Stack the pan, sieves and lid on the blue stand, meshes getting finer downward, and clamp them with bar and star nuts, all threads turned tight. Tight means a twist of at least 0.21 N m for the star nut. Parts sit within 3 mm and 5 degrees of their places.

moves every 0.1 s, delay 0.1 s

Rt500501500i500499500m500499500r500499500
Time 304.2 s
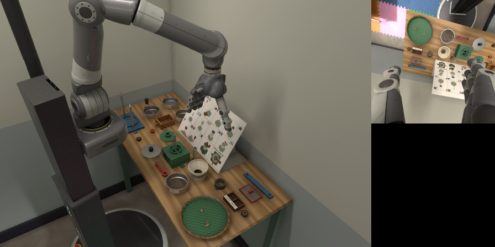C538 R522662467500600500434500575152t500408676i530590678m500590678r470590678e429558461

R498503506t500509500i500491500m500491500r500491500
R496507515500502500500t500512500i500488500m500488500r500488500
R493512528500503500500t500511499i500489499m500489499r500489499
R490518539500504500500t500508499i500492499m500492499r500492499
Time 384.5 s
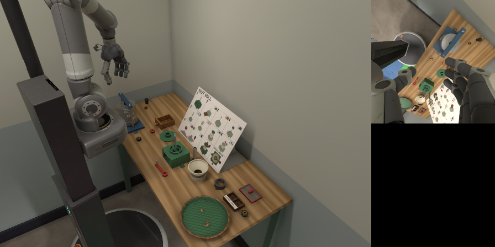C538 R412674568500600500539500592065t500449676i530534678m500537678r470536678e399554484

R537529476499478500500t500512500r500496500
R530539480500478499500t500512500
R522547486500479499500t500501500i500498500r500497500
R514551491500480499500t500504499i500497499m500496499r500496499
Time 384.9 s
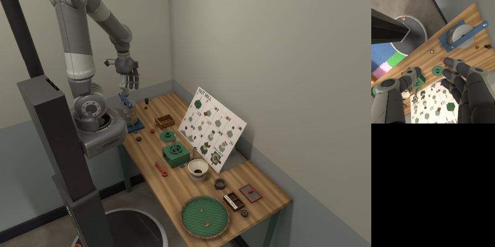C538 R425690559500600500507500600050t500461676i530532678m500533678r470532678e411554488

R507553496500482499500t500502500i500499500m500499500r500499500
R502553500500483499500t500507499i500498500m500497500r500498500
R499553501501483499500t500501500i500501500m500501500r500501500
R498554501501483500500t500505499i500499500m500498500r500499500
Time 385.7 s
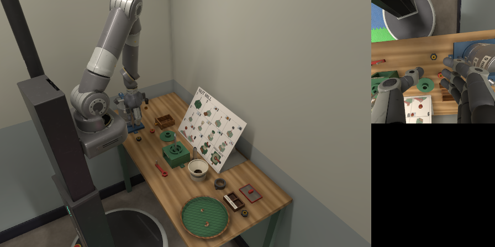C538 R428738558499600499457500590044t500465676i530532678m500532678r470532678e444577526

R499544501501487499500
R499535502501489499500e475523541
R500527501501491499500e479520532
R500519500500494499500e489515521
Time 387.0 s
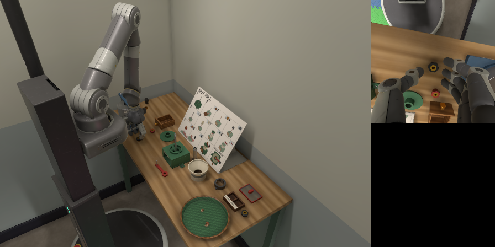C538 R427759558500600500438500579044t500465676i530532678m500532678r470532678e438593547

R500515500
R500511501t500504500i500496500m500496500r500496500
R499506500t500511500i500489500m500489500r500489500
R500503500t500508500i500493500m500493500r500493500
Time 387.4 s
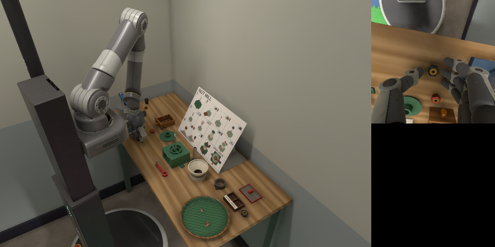C538 R427765558500600500438500579041t500467676i530531678m500530678r470530678e444599548

R501502500t500503500i500499500m500498500r500498500
Rt500502500i500497500m500497500r500497500
Ri500499500m500498500r500499500
Rt500504499i500497499m500497499r500497499
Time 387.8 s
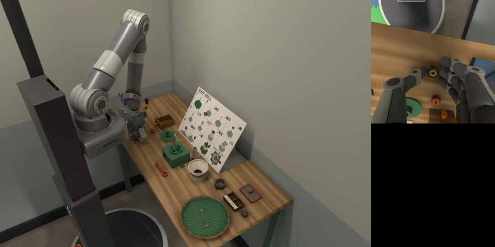C538 R427765558500600500438500579029t500473676i530525678m500525678r470524678e445599548

Rt500507498i500497499m500496499r500497499
hold
R500498500500499499500t500506498i500497499m500495498r500497499
R500490500500497499500m500493498e486488499
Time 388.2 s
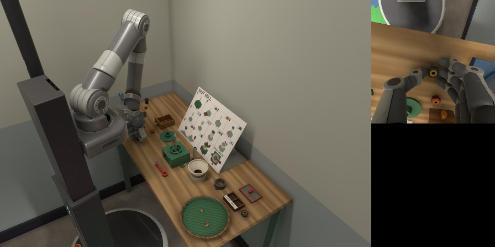C538 R427765558500600500438500579027t500475675i530522677m500525679r470521677e444599548

R500481500500495500500i500498500r500498500e475478497
R499479499500493500500t500505499e471476496
R499482499500490500500e472480496
R500484500500489500500e482484493
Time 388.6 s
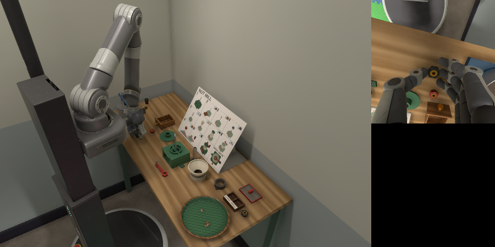C538 R427758558500600500431500572026t500476675i530520677m500525678r470519677e433590546

R500484500500490500500m500492498e505486486
R500483499500490500500
R501479499500487500500
R500473499500483500500
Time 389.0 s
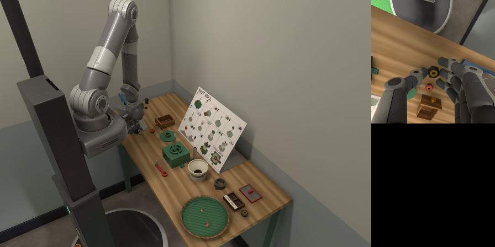C538 R427750558500600501420500560026t500476675i530519677m500525678r470519677e438583538

R500469500500480500500
R500467501499478500500
R499464503499476501500
R497463506500474501500
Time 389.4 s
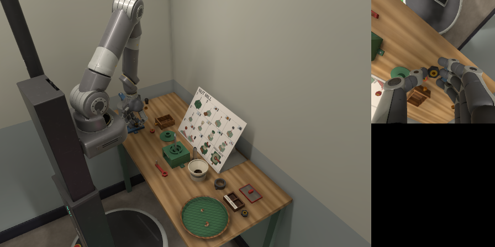C538 R427736559501600500406501533026t500476675i530519677m500525678r470519677e446575522

R495462512500472500500
R492462520500470500500
R488462528499468501500
R486464535499467501500
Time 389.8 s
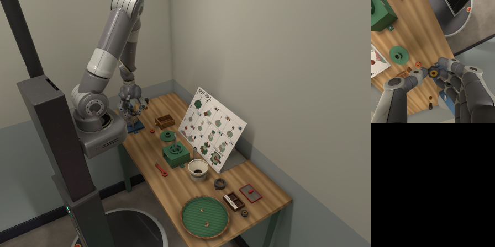C538 R424719565500600501400500490026t500476675i530519677m500525678r470519677e447570510

R485467537500468500500
R485471536500470500500
R488481529500473500500
R493495519500477500500
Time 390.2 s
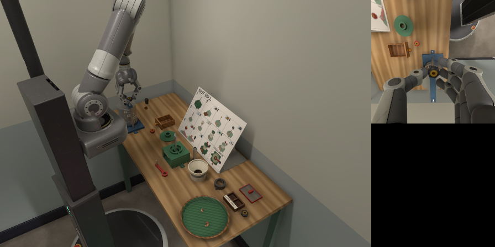C538 R417705580500600500416500446026t500476675i530519677m500525678r470519677e449572512

R496503510501483500500
R498504504501490501500
R500502500500495500500
R501501500
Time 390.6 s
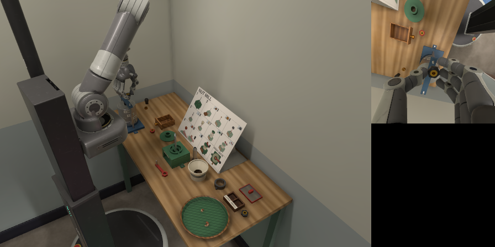C538 R415706583500600500430500429026t500476675i530519677m500525678r470519677e451575515

hold
hold
hold
R500509500
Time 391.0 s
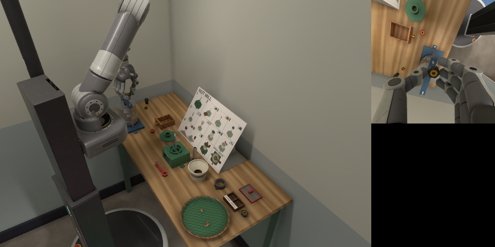C538 R416706583500600500430500428026t500476675i530519677m500525678r470519677e451575515

R501518500e508511510
R501521501e508512511
R501520500
R499517500
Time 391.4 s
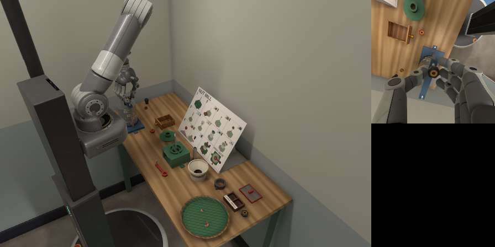C538 R416713584500600500430500428026t500476675i530519677m500525678r470519677e453579520

R499514500
R500509500
R501505499
hold
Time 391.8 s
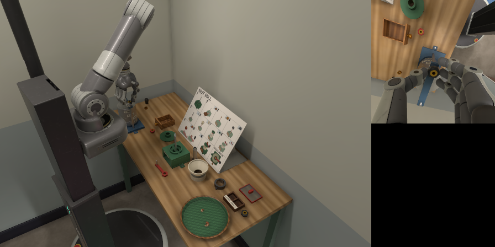C538 R416719584500600500430500428026t500476675i530519677m500525678r470519677e454581523

hold
hold
R499501500500508500500
R498501499500518500500
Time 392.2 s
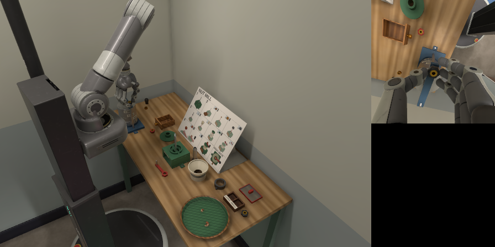C538 R416719584500600500427500432026t500475675i530519677m500525678r470519677e454581523

R498500499500532500500e480488502
R498500499501545500500
R499500500501551500500
R499500500500552500500
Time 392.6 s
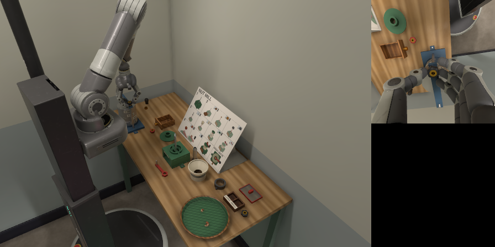C538 R416719583500600501401500486026t500475676i530519677m500524678r470519677e445576524

R499501500500554500500
R499501500500555500500
R500500500500555500500
R500500500500553500500i500499500m500494499r500499500
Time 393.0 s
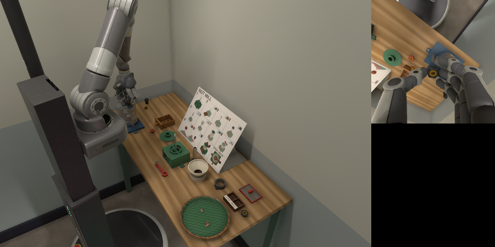C538 R416719583500600500423500564026t500475675i530519677m500524678r470519677e437573525

R499501501500536500500t500502499m500497499
R499501501t500499500i500501500m500501500r500501500
R499502503500502500500t500498500i500503500m500502500r500503500
R497503504t500497500i500504500m500503500r500504500
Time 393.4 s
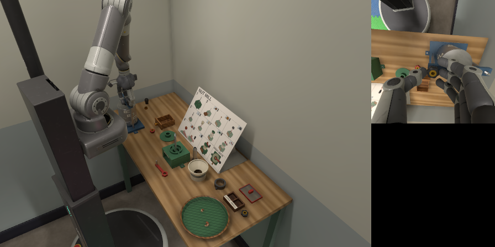C538 R415719584500600500447500585029t500472676i530520677m500525678r470519677e434572526

R488502503t500497500i500505500m500504500r500505500
R477501502
R474500509
R479500520t500503499
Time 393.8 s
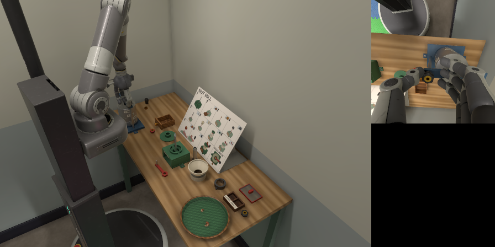C538 R408720585501600500447501585039t500466676i530524677m500528678r470524677e431573529

R494500527t500504499
R509500528
R522500518t500502499
R529500506
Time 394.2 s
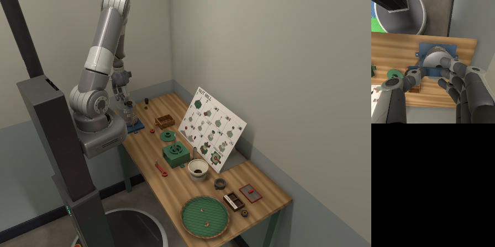C538 R408720596501600500447501585032t500474674i530525677m500529678r470524677e432577534

R528500491t500496501
R521501479t500493502
R506501471t500491503
R492501470t500491503
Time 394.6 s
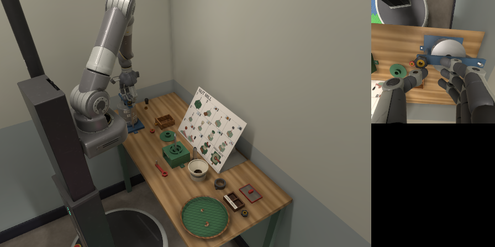C538 R418720590501600500447500585034t500472675i530525677m500529678r470524677e435575529

R477500478t500493502
R471500493
R475500508t500500499
R482500519t500502499
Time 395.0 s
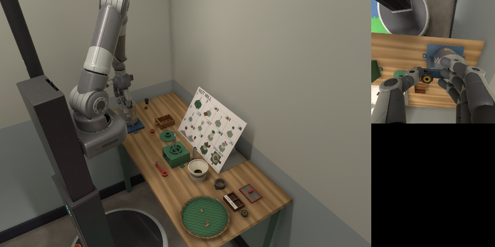C538 R407720585501600500447500585042t500464677i530525677m500529678r470524677e430573529

R495500525t500504499
R508500528t500506499
R523500520t500505499
R532501508t500502500
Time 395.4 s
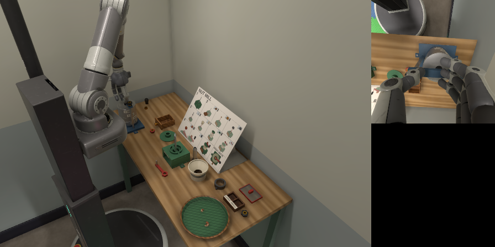C538 R408720596501600500447501585034t500472675i530525677m500529678r470524677e431577534

R530501491
R521501478t500495501
R507501471t500493502
R493501469t500491502
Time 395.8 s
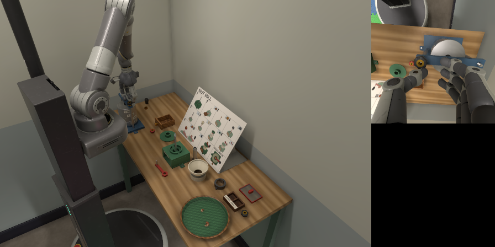C538 R418720591501600500447500585032t500473675i530525677m500529678r470524677e435575529

R477500477t500493502
R470499492
R475500508e494503509
R483501519t500502499e499508514
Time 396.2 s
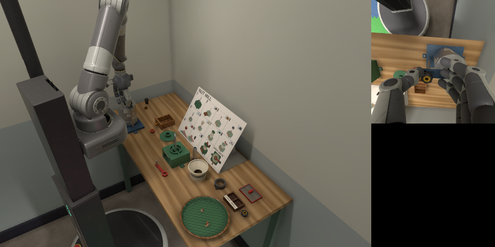C538 R407720586501600500447500585041t500464677i530525677m500529678r470524677e430573529

R496500525t500503499
R508500527t500505499
R522500520t500505499
R533500508
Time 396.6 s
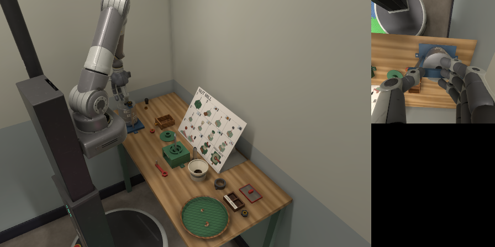C538 R408720596501600500447501585034t500471675i530525677m500529678r470524677e432577534

R530501491t500499500
R521501478t500496501
R506501471t500494502
R493501470t500492502
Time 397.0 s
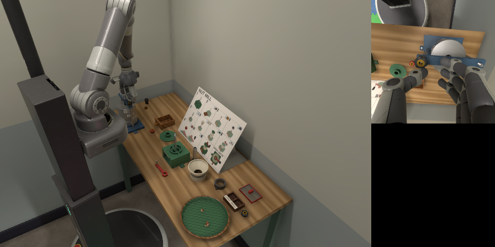C538 R418720590501600501447500585032t500473674i530525677m500529678r470524677e436575529

R487500477t500493502
hold
Rt500499500
hold
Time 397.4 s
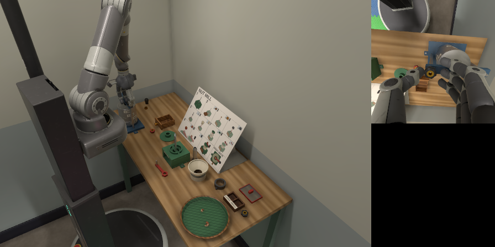C538 R414720585501600500447500585039t500466676i530525677m500529678r470524677e434573527

R501500499t500501500
Rt500503499i500502500r500502500
R499500499t500503500i500503501r500503501
R491500499
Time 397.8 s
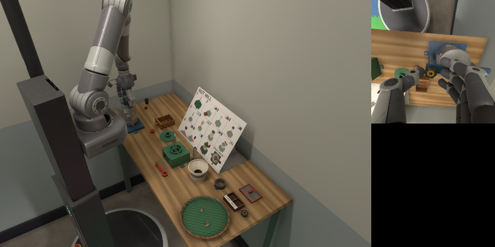C538 R415720584501600500447500585038t500467676i530526677m500529678r470526677e434573527

R479500500t500503500
R475500509r500501500
R480500520t500504499
R494500526t500505499
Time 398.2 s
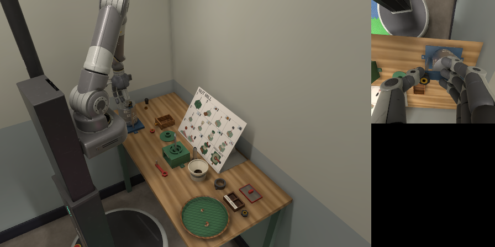C538 R406720587501600500447501585039t500467677i530527678m500529678r470527678e430574531

R507500527
R521500520t500503499
R529500508
R527500493
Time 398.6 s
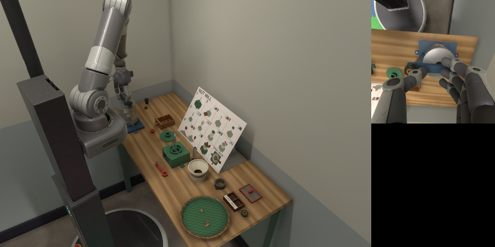C538 R412720596501600500447501585030t500475674i530527678m500529678r470528678e433577533

R521501481t500495501
R508501474t500493502
R495501470t500490503
R480501475t500490503
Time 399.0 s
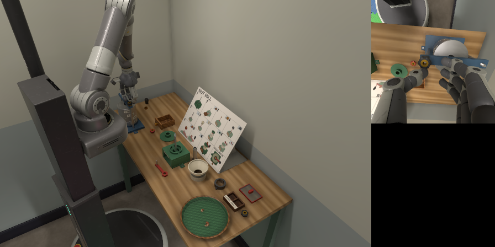C538 R418720587500600500447500585035t500470675i530527678m500529678r470528678e435574528

R470500488t500495501
R473500505
R480501516t500501500
R492500523t500503500
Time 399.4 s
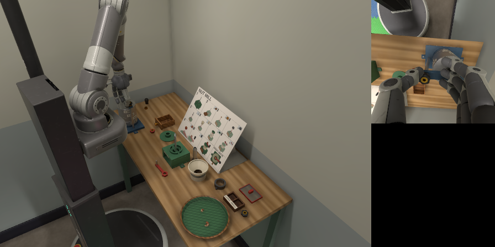C538 R406720587501600500447501585042t500463677i530527678m500529678r470528678e430574530

R503499528t500505499
R518500524t500506499
R531500516t500505499
R531501497t500501500
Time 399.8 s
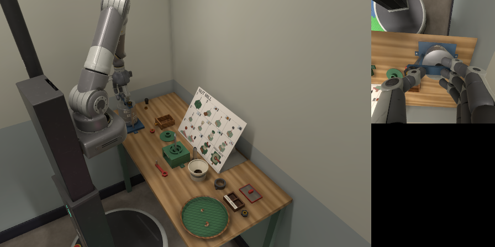C538 R410720596501600500447501585032t500473675i530527678m500529678r470528678e432577533

R525500483t500497501
R512500474t500495501
R498501470t500493502
R483501474t500492502
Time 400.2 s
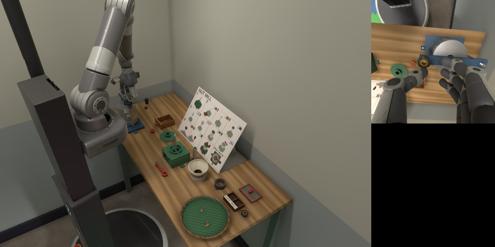C538 R418720588501600500447500585034t500471675i530527678m500529678r470528678e435574528

R473501483t500497501i500498500m500497500r500498500e492495497
R483501492i500495500m500494499r500496500e497498499
R501501494t500502499m500494500r500496500e501498497
R510500494i500495500m500495500r500496500e503498495
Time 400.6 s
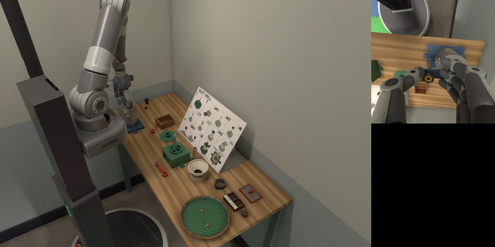C538 R411720583501600500447500585033t500467676i530524678m500524678r470525678e432572527

R508500495i500495500m500495500r500496500
R504500498i500495500m500495500r500496500
R502500500500500500500i500495500m500499500r500496500
Ri500495500r500496500
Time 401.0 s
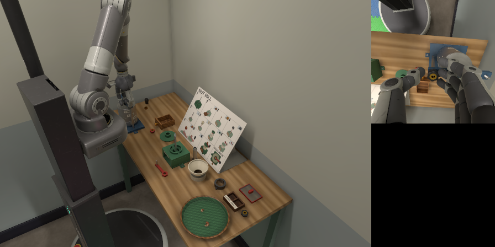C538 R413720582500600500447500585031t500469676i530518678m500522679r470520678e433572525

R501500499500501500500i500495500r500496500
R501500500500507500500i500495500r500496500
R500500500500514500500i500495500r500496500
R500500501500518500500i500495500r500495500
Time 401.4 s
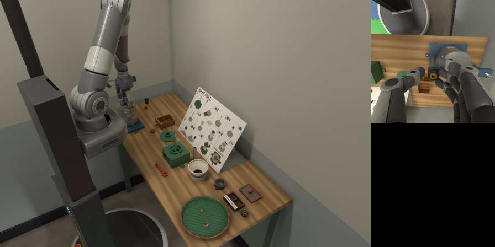C538 R414720582500600500456500590032t500469676i530513678m500524679r470516678e432572526

R500500501500519500500i500495500m500498499r500500501
R499500501500518500500t500501500i500499500m500497499r500499500
R499500501500518500500t500510497i500496498m500492498r500495498
R500500501500519500500t500521492i500492495m500487495r500489495
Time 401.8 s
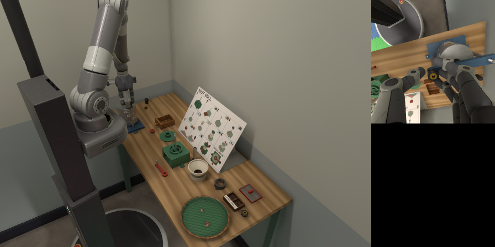C538 R413720583500600500483500598029t500470675i530509678m500523679r470515678e429571526

R500500501500519500500t500530487i500486493m500481493r500484492
R500500500500519500500
R501499500500519500500t500523491i500492497m500480493r500484494
R501499501500518500500
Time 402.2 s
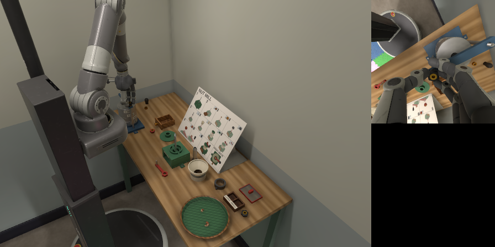C538 R413720583500600500512500599019t500479672i530495671m500522678r470512677e427571527

R501499501500518500500m500478493
R501499501500519500500t500522490i500499500m500478492r500482493
R501500501500519500500
R501500501500518500500t500523490i500498500m500477491r500481492
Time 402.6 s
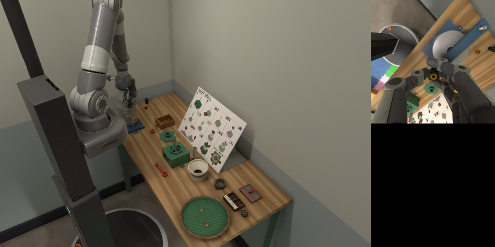C538 R413720584500600500539499592019t500480673i530494671m500522679r470512678e424570527

R501500501499518500500
R501500501499519500500
R501500500500518500500
R501500500500512500500
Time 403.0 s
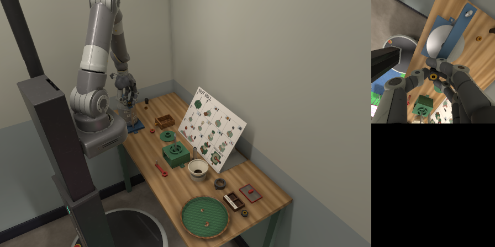C538 R413720585501600500563500578019t500480673i530492671m500522679r470512678e421570528

hold
hold
R501500499500508501500
R501500500500516501500
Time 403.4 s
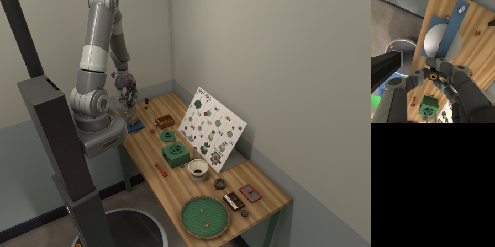C538 R413720585500600500570500572019t500479673i530492671m500522679r470512678e421570528

R501500500500518500500
R501500500500518500500
R501500500500518500500
R501500500500519500500
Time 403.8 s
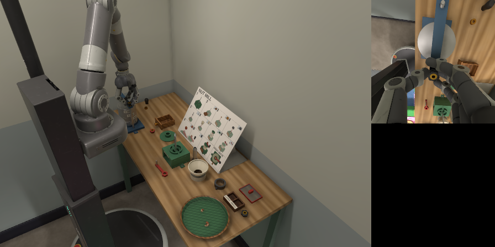C538 R414720585501600500586499551019t500480673i530492671m500522679r470512678e418570529

R501500499499519500500
R501500499499519501500
R501500499500519501500
R501500499500519500500
